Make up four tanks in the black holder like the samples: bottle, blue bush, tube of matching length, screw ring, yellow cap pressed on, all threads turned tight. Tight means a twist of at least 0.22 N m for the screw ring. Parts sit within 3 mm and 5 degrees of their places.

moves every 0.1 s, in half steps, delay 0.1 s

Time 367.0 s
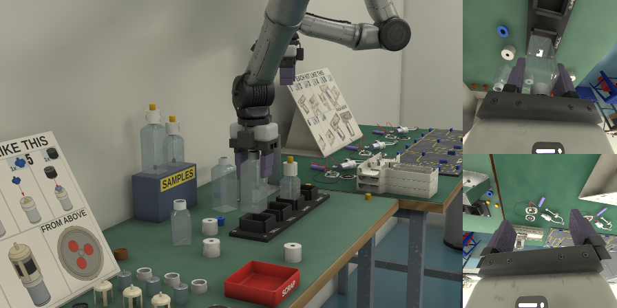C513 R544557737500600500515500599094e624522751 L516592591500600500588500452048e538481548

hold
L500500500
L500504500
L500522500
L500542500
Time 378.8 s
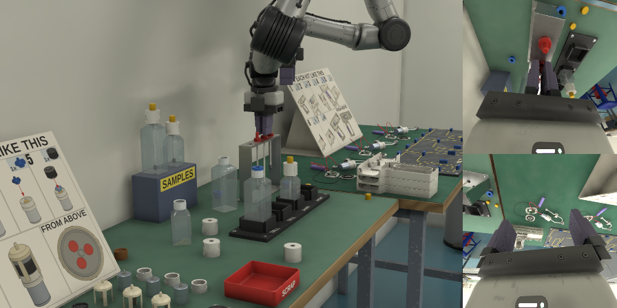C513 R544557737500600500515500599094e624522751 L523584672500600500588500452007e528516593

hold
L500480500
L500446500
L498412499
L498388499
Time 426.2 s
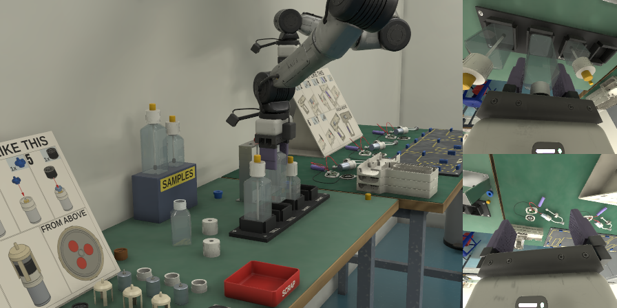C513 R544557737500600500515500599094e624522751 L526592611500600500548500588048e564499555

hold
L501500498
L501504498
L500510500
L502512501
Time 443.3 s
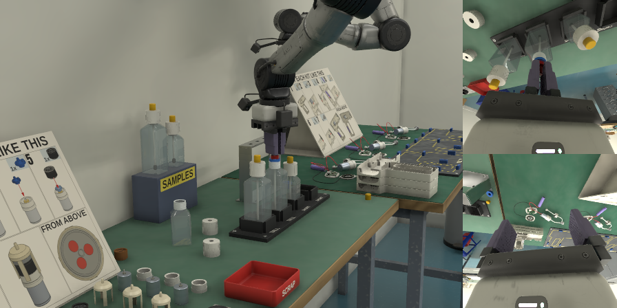C513 R544557737500600500515500599094e624522751 L526584611500600500585500552007e558493550

hold
L500500500
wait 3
L500500500500500500540
L500500500500500500540
L500500500500500500540
L500500500500500500540
L500500500500500500540
L499500502500500500535
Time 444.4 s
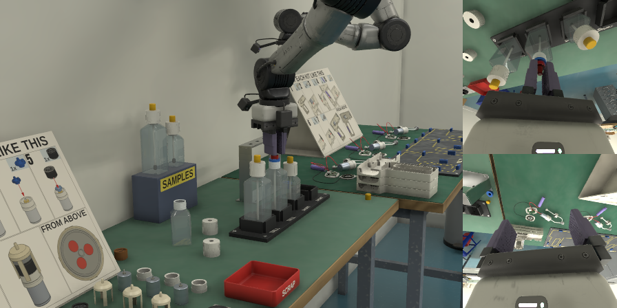C513 R544557737500600500515500599094e624522751 L526584611500600500585500552017e558493550

hold
L500500500
hold
hold
L496488498500494500500
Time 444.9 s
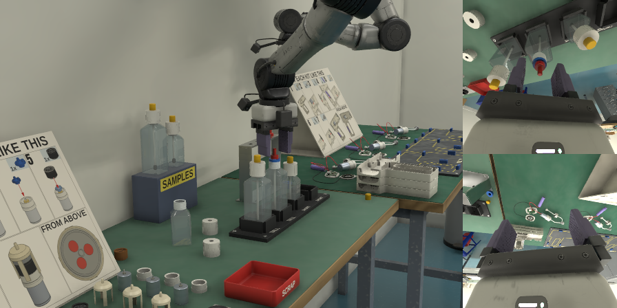C513 R544557737500600500515500599094e624522751 L526584611500600500585500552047e558493550

L488456493502482501500
L469446478502464501500
L433476452502440501500
L407510433501422503500
L400526420503416504500
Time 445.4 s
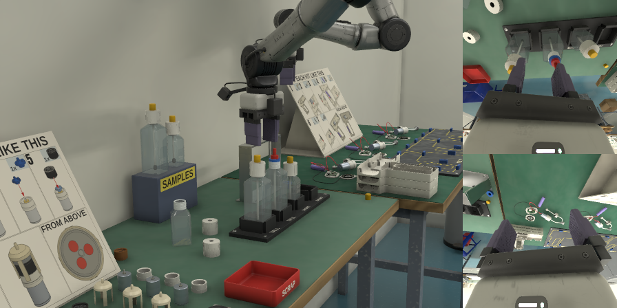C513 R544557737500600500515500599094e624522751 L519576606499600501569500573048e557487547

L412530410503414504500
L429530397500414504500
L446534386500416504500
L463542381500416504500
L475556388497416505500
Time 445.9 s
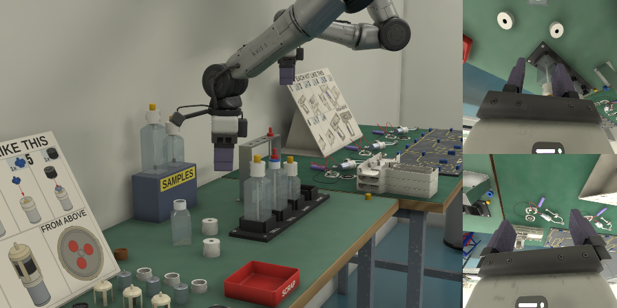C513 R544557737500600500515500599094e624522751 L496585577495600500488499599048e556489548

L481580407497416505500
L484596434498424504500
L493590464496444503500
L497568485497466501500
L500536496497486501500
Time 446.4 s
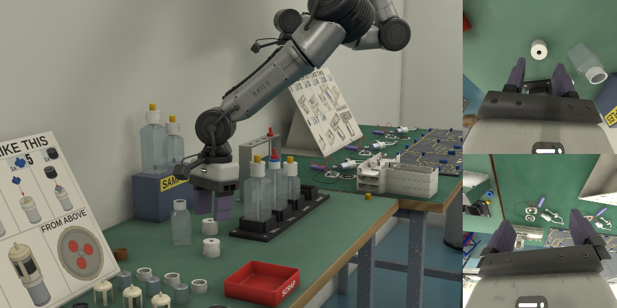C513 R544557737500600500515500599094e624522751 L492606559494600495430499572048e555503560

hold
hold
L500500500
L500512500500500500500
L496540498
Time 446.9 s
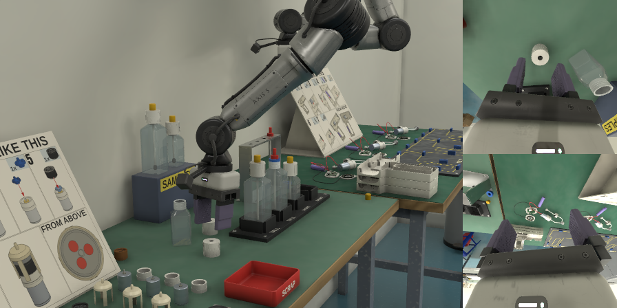C513 R544557737500600500515500599094e624522751 L492609558494600494428500569048e554507564

L496560498
L497556501
L500538500498500499500
L499518497
hold
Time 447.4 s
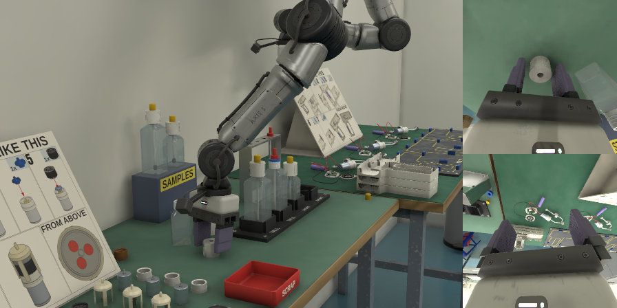C513 R544557737500600500515500599094e624522751 L491621558494600494428500569048e546513574

hold
hold
L502500501500500500474
hold
L500500500
hold
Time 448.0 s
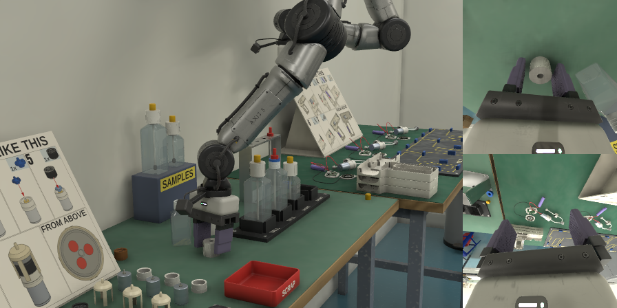C513 R544557737500600500515500599094e624522751 L491622558494600493428500569048e545513575

hold
hold
hold
hold
hold
hold
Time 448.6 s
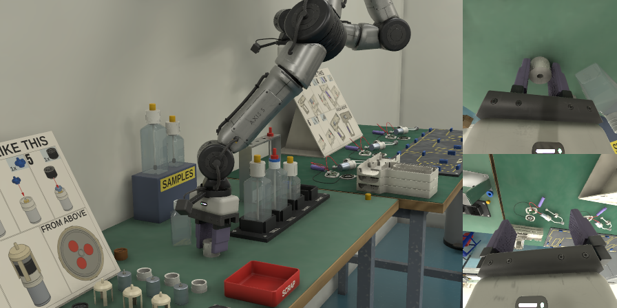C513 R544557737500600500515500599094e624522751 L491622558494600494428500569033e545513575

L500486500500498500500
L504452502500492500500
L505416503500484500500
L509390505500476500500
L509378512502472501500e552430419
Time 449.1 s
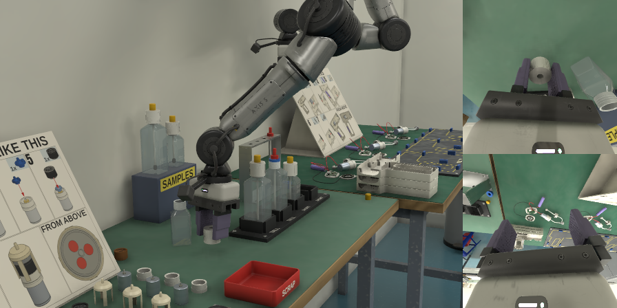C513 R544557737500600500515500599094e624522751 L492612558494600493424500565033e552509566

L516378520503470499500
L526388535501468498500
L543408563501468498500
L556430586501470498500
L564454599501470498500
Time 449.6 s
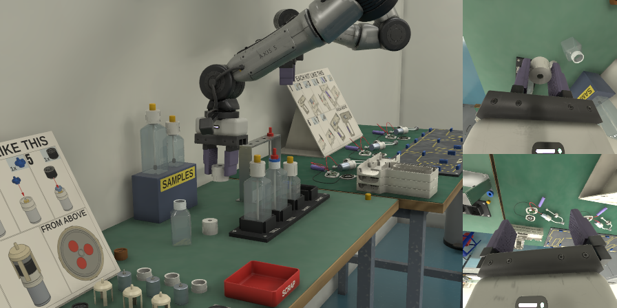C513 R544557737500600500515500599094e624522751 L496584564496600491410500544033e565492550

L567470606500468500500
L571478608500468500500
L571480608500468500500
L569484607500470500500e550544546
L562496598502472501500e544544552
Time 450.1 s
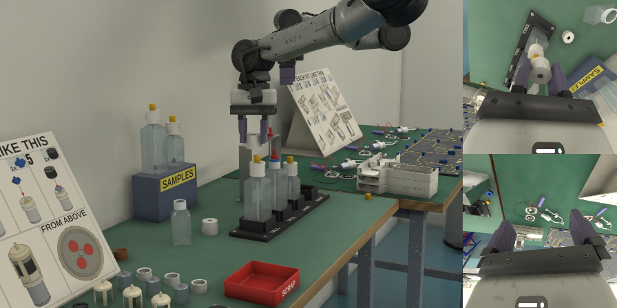C513 R544557737500600500515500599094e624522751 L516573594499600491401500514033e579498555

L548516574501480498500
L530524549501488498500
L512516523500494500500
hold
hold
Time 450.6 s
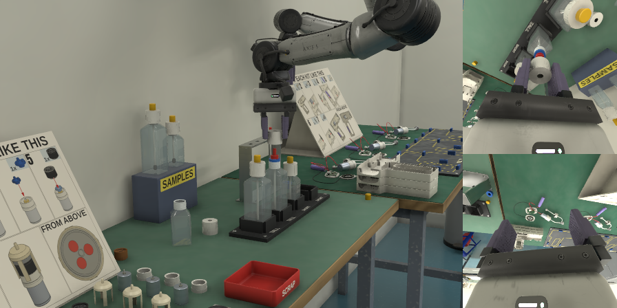C513 R544557737500600500515500599094e624522751 L527575611500600491400500498033e588506566

hold
L500514500
L500530500
L501542503
L499546502
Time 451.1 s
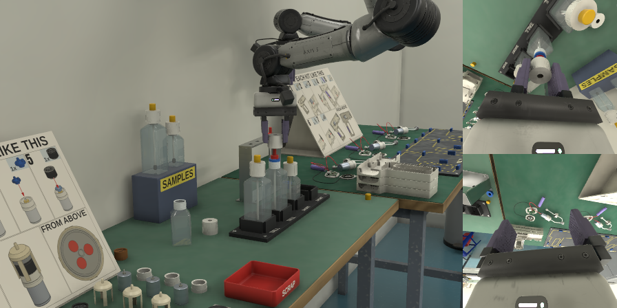C513 R544557737500600500515500599094e624522751 L527578611500600491400500498033e588507567

L500538500
L500526500
L500514500
hold
L503504499
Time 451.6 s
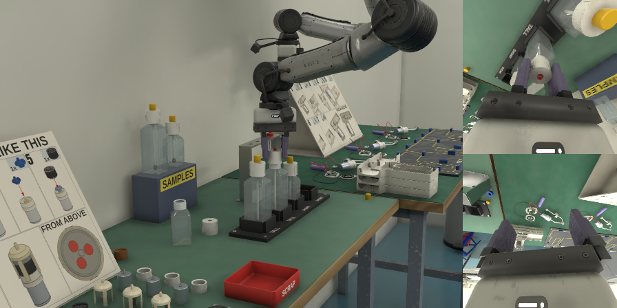C513 R544557737500600500515500599094e624522751 L526586611500600491400500498033e588510570

hold
L500500500
hold
hold
hold
L500500500500500500513
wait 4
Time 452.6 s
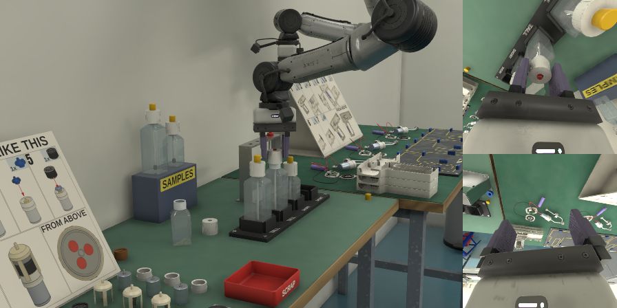C513 R544557737500600500515500599094e624522751 L526586611500600491400500498037e588510570

hold
hold
L500502500509506500500
L500502500518514501500
L501500498513512501500
hold
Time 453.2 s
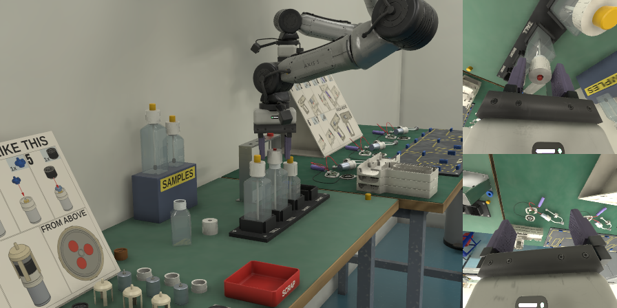C513 R544557737500600500515500599094e624522751 L526587611500600497400500502046e587508568

L499500502503500499500
hold
hold
L500500500500500500476
hold
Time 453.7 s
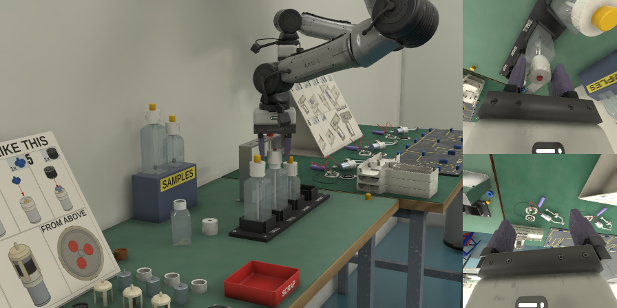C513 R544557737500600500515500599094e624522751 L526587611500600500400500504046e587508567

hold
hold
hold
hold
hold
hold
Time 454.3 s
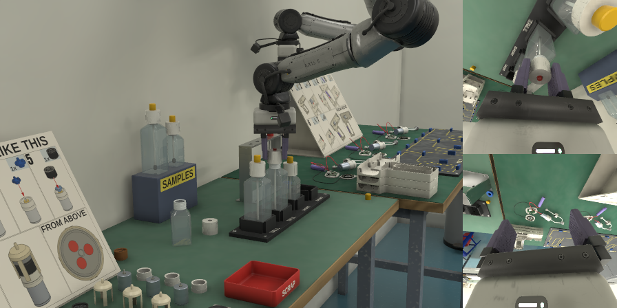C513 R544557737500600500515500599094e624522751 L526587611500600500400500504033e587508567

L500500500500504500500
L500502500500538500500
L499502502500580500500
L500502500500604500500
L502502501500612500500e432466453
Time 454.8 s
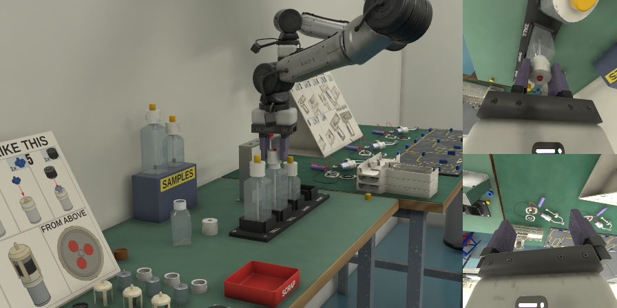C513 R544557737500600500515500599094e624522751 L526587611500600500405500532033e582505563

L500502500500612500500
L500502500501610498500
L500502500500610500500
L502502501500610500500
L499502502500610500500
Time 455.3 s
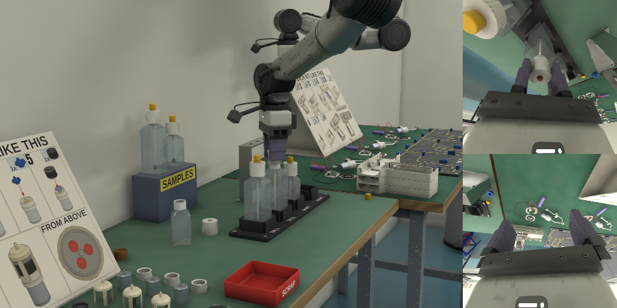C513 R544557737500600500515500599094e624522751 L527587611500600500490500599033e566498554

L499502502501610498500
L499502502501610498500
L501502503502610501500
L501502503502612501500
L501502503501612498500
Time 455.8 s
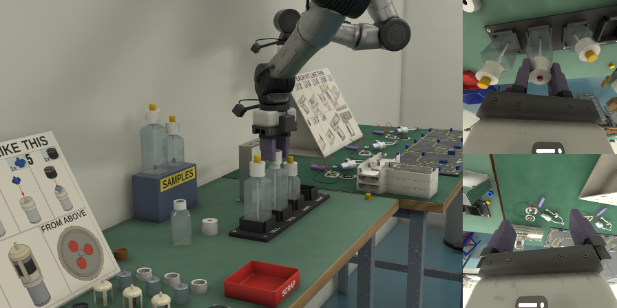C513 R544557737500600500515500599094e624522751 L527587611500600500579501561033e554493551

L501502503501610498500
L501502503501610498500
L501502503501610498500
L501502503501610498500
L502502501503610499500
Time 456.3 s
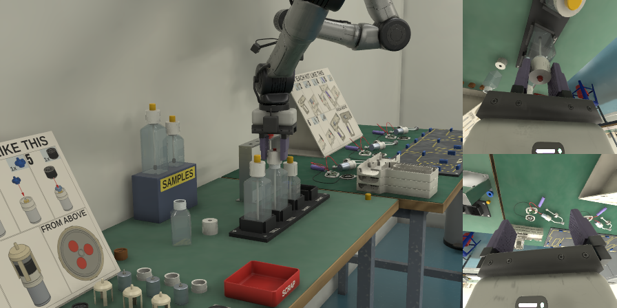C513 R544557737500600500515500599094e624522751 L526587611500600499593500463033e545489551

L502502501503612499500e464486503
L501502503501612498500
L501502503501610498500
L502502501500610500500
L502502501500608500500
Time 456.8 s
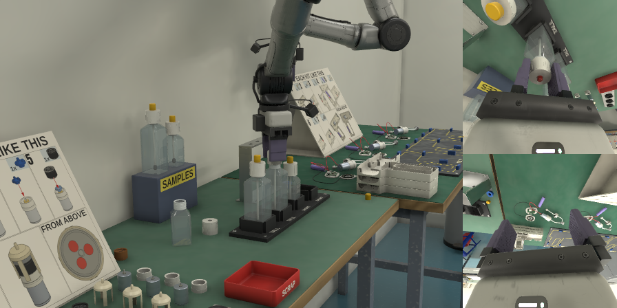C513 R544557737500600500515500599094e624522751 L526587611500600500517500401033e537486551

L502502501501574498500
L502502501501530498500
hold
hold
L502502501500496500510
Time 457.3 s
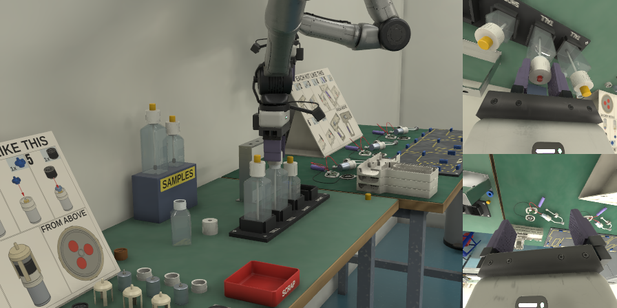C513 R544557737500600500515500599094e624522751 L526587611500600500473500404033e533484552

L502502501500486500500
L502502501501448498500
L499502502501404498500
L500502500500384500500
L500500500500380500500
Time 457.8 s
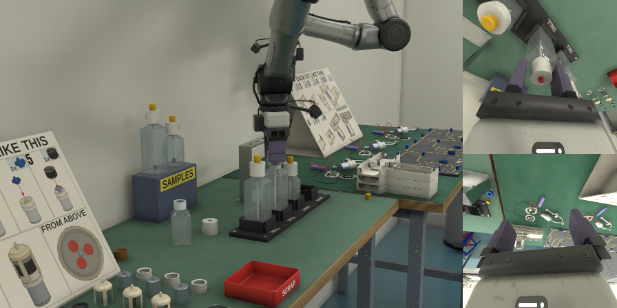C513 R544557737500600500515500599094e624522751 L527587611500600500521500402043e536486552

L500500500500380500500
L498500499499380502500
L500500500499382502500
L500500500500382500500
L500500500500380500500e530510500
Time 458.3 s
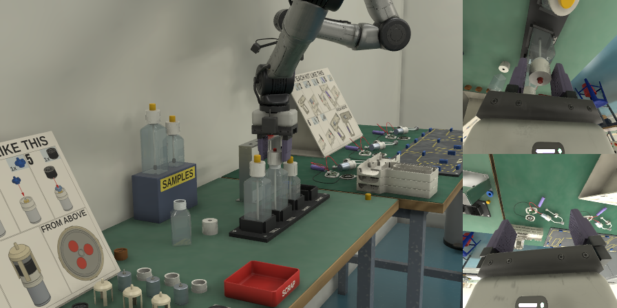C513 R544557737500600500515500599094e624522751 L527587611500600500594500465043e545489551

L500500500500380500500
L500500500500382500500
L500500500500382500500
L500500500500380500500
L500500500500380500500
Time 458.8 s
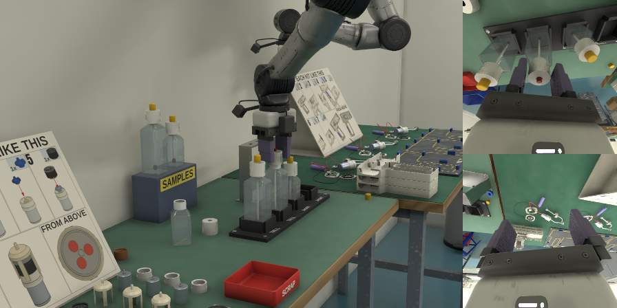C513 R544557737500600500515500599094e624522751 L526587611500600500565500576043e554493551

L500500500500382500500
L500500500499382502500
L500500500499382502500e550524516
L502500501500382500500
L499500502500380500500
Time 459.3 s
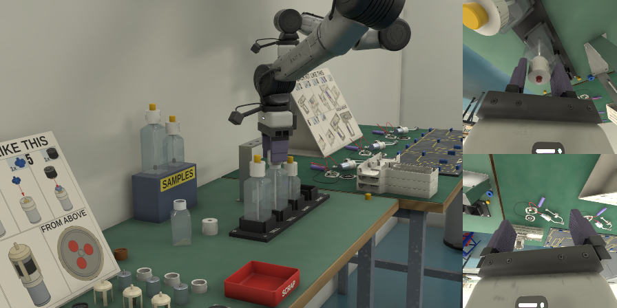C513 R544557737500600500515500599094e624522751 L526587611500600500462500592043e567498554

L502500501500380500500
L502502501500382500500e564532545
L500502500500390500500
L498500499500430500500
hold
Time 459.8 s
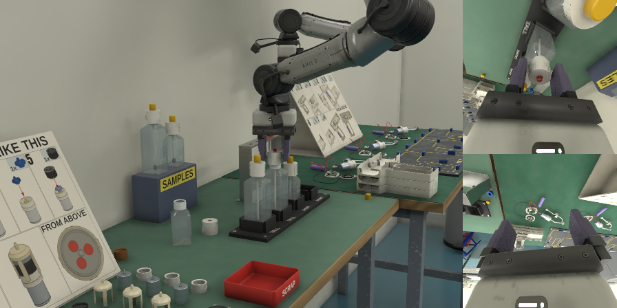C513 R544557737500600500515500599094e624522751 L527587611500600501401500513043e584506565

L498500499499498502500
hold
L501500503500500500500
L500500500500500500479
L498500499500496500500
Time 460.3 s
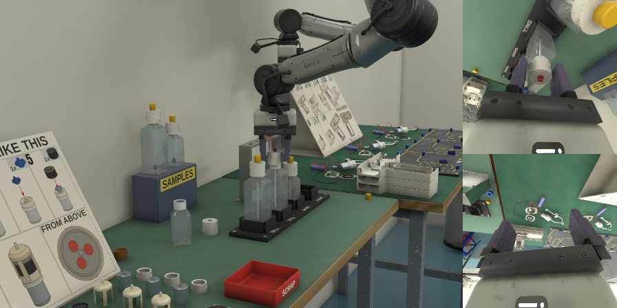C513 R544557737500600500515500599094e624522751 L527587611500600500400500508043e586507566

L500500500500494500500
L500500500500498500500
L500500500500514500500
L500500500500556500500
L500500500500596500500e438470452
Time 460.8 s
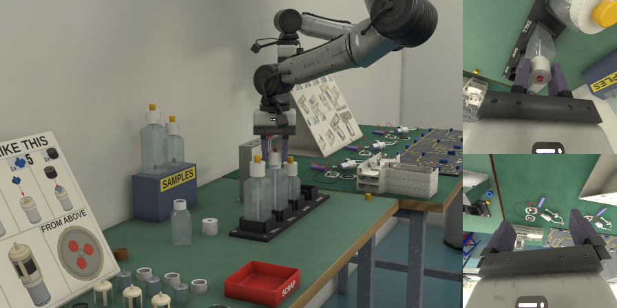C513 R544557737500600500515500599094e624522751 L527587611500600500400500510033e586507566

L500500500500614500500
L500500500500618500500
L500500500500620500500
L497500501500620500500
L497500501500620500500
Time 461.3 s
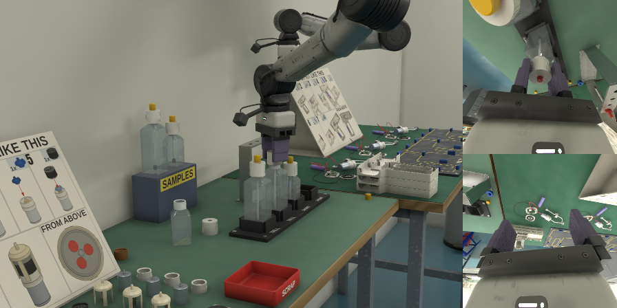C513 R544557737500600500515500599094e624522751 L527587611500600500466500594033e569499555

L499500502502620501500
L499500502502620501500
L499500502502620501500
L499500502501620498500
L501502503501620498500
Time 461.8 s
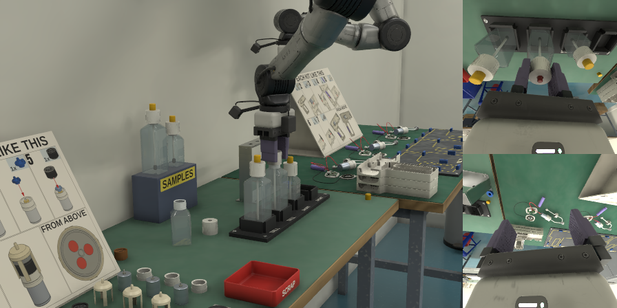C513 R544557737500600500515500599094e624522751 L526587611500600500569501572033e556494551

L501502503500620500500
L502502501500620500500
L502502501501618498500
L500502500501620498500e459484500
L501502503501620498500
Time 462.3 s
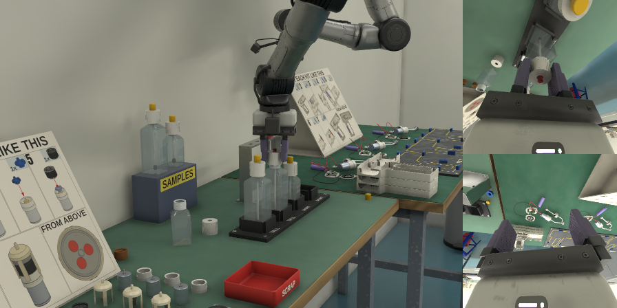C513 R544557737500600500515500599094e624522751 L526588611500600499596500471033e546490551

L501500503501620498500
L502500501500620500500
L500502500502620501500
L500502500501620498500
L499502502501612498500
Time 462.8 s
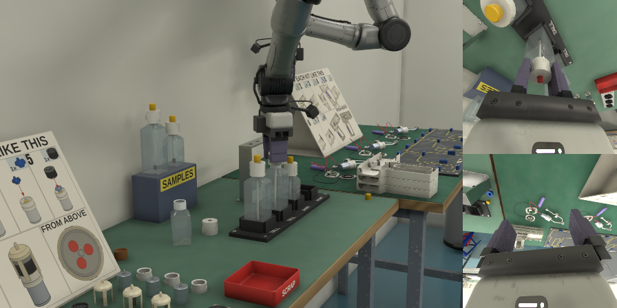C513 R544557737500600500515500599094e624522751 L527588611500600500527500404033e537486552

L499500502500570500500
L499500502502526501500
hold
hold
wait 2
L499500502502498501510
